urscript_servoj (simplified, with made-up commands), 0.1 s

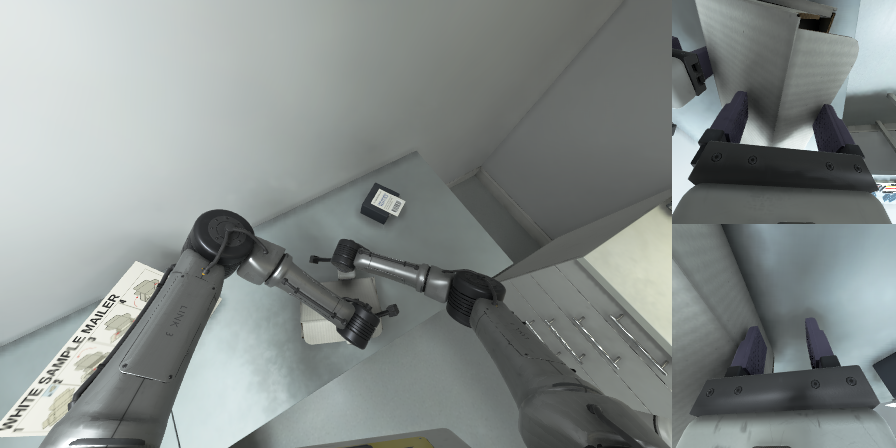R joints 35 17 -77 78 39 -74 -27, 419 -58 63, 1 0 -100, 100 -1 1, 50. L joints 70 -4 -129 108 50 -68 39, 248 -56 167, 10 0 -99, -99 1 -10, 82. Torso joints 567. Base. Head -6 66. Camera 219 -6 913, 40 -4 -91, -11 -99 0
right: servoj([0.6100, 0.3047, -1.3499, 1.3586, 0.6825, -1.2914, -0.4781])
right: rq_move(120)
left: servoj([1.2173, -0.0643, -2.2556, 1.8881, 0.8792, -1.1792, 0.6796])
left: rq_move(34)
set_torso([0.567])
set_base([0.000, 0.000, 0.0000])
set_head([-0.1062, 1.1530])

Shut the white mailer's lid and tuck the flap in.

right: servoj([0.6100, 0.3055, -1.3499, 1.3600, 0.6826, -1.2920, -0.4778])
left: servoj([1.2098, -0.0783, -2.2712, 1.8919, 0.8176, -1.2175, 0.7248])
left: rq_move(52)
set_base([0.000, 0.000, -0.0002])
set_head([-0.1037, 1.1515])
